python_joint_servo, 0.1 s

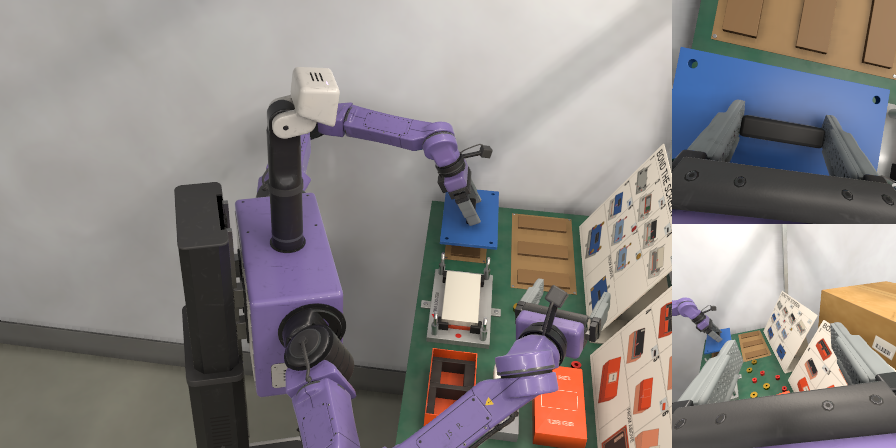R joints 119 98 101 103 130 69 -65, 449 -377 422, 64 76 -7, 76 -63 15, 94. L joints 131 75 53 111 73 72 -4, 546 329 86, 45 -16 -88, -32 -95 1, 80. Torso joints 566. Base. Camera -98 -1337 1325, 14 79 -59, 98 -18 0
right.servo_j([2.073, 1.706, 1.767, 1.796, 2.264, 1.208, -1.143])
right.gripper.move(0.094)
left.servo_j([2.285, 1.306, 0.918, 1.943, 1.271, 1.259, -0.070])
left.gripper.move(0.080)
torso.move(0.566)
base.move(0.000, 0.000, 0.000)

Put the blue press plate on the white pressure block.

right.servo_j([2.073, 1.708, 1.767, 1.796, 2.264, 1.209, -1.144])
left.servo_j([2.358, 1.273, 0.956, 2.012, 1.268, 1.358, -0.004])
left.gripper.move(0.069)
base.move(0.000, 0.000, -0.001)
